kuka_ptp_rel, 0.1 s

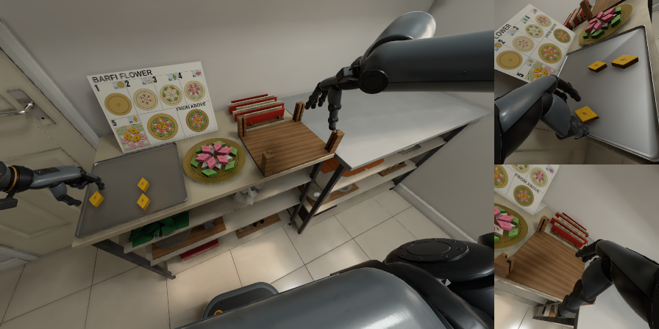R joints 24 134 -18 131 106 -41 39, 498 -346 229, 0 0 -100, 100 0 0, 96, tips 17 -13 122, 29 106 123, 6 107 125, -18 107 121. L joints 25 101 -36 110 115 -42 -30, 526 398 47, 0 1 -100, -76 65 1, 32, tips 17 -13 124, 26 -79 125, 6 -44 74, -13 -40 67. Torso joints 584. Camera 126 -20 497, 65 -17 -74, -25 -97 0

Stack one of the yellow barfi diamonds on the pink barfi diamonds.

L: GRIP(32.6)
